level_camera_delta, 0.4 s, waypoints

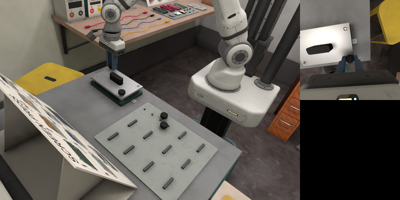R -110 484 798, 0 100 0, -70 0 71, 25. Camera 544, 7 63 77, 99 -11 0

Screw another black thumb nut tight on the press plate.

R500500500500508500490
